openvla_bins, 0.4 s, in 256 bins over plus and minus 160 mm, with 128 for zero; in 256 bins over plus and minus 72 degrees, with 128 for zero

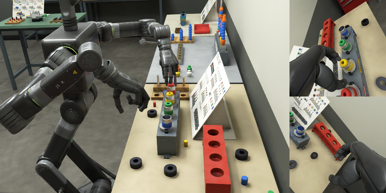R -45 37 998, 6 88 47, 98 -15 16, 48, tips 15 15 124, 24 78 125, 6 79 126, -10 41 66, -21 39 60. L 103 -83 1468, 8 89 45, -20 -43 88, 52, tips 15 -13 124, 24 -80 126, 6 -80 125, -10 -40 66, -22 -39 60. Base. Camera 832, -7 -88 -46

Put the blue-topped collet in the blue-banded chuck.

128 128 128 128 128 128 128 128 128 128 128 128 128 128 128 128 128 128 128 128 128 128 130 106 201 128 128 128 137 128 128 128 128 128 128 128 128 128 128 128 128 128 128 128 128 128 128
